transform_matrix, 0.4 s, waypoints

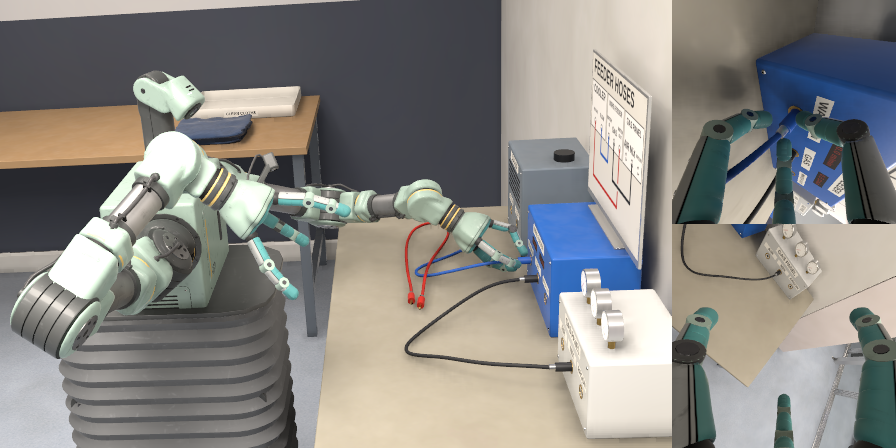R 325 -351 350, 78 7 -62, 27 -93 23, 142, tips 0 -82 147, 71 41 147, -71 41 147. L 712 218 62, 81 -27 -52, 58 48 66, 30, tips 0 23 147, 20 -12 146, -20 -11 146. Base. Camera 454 -1623 880, -7 93 -36, 100 5 -6
right matrix: 0.567 0.271 0.778 0.325 0.347 -0.935 0.073 -0.351 0.747 0.229 -0.625 0.350; gripper: 0.142; thumb: 0.000 -0.082 0.147; index: 0.071 0.041 0.147; middle: -0.071 0.041 0.147
left matrix: -0.070 0.581 0.811 0.712 0.835 0.479 -0.272 0.218 -0.546 0.658 -0.519 0.062; gripper: 0.030; thumb: 0.000 0.023 0.147; index: 0.020 -0.012 0.146; middle: -0.020 -0.011 0.146
base: 0.000 0.000 0.000

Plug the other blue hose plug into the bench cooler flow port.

right matrix: 0.567 0.271 0.778 0.325 0.347 -0.935 0.073 -0.351 0.747 0.229 -0.624 0.350
left matrix: -0.069 0.581 0.811 0.701 0.835 0.479 -0.271 0.227 -0.546 0.658 -0.518 0.078; gripper: 0.028; thumb: 0.000 0.022 0.147; index: 0.019 -0.011 0.146; middle: -0.019 -0.011 0.146
